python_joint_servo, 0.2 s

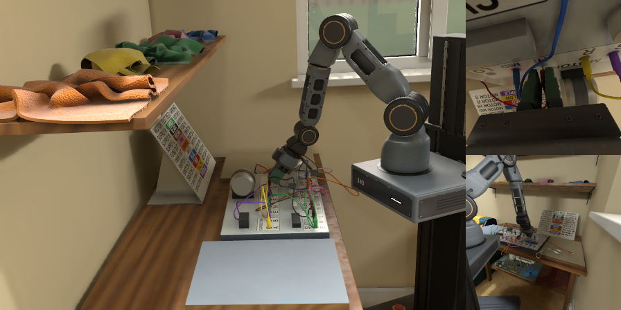R joints 49 34 134 -36 -25 14, 366 -277 69, 53 -24 -81, 42 91 1, 10. Torso joints 498. Base. Camera 1025 1190 676, -32 -90 -31, -93 35 -6
arm.servo_j([0.848, 0.587, 2.337, -0.622, -0.432, 0.240])
arm.gripper.move(0.010)
torso.move(0.498)
base.move(0.000, 0.000, 0.000)

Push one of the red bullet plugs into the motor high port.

arm.servo_j([0.847, 0.620, 2.325, -0.594, -0.444, 0.212])
arm.gripper.move(0.000)
